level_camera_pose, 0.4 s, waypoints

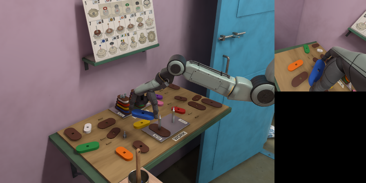R 15 599 952, -6 99 -10, -91 -2 41, 69, tips 19 -4 149, 19 115 151, 8 53 77, -14 51 67. Base. Camera 777, -1 46 89, 100 2 0
R504650488494599490409498541069t500500500i500500500m500500500r500500500 B500500500

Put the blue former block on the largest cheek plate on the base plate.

R525659507491599493433499574054t501524502i501478502m500501499r500501500
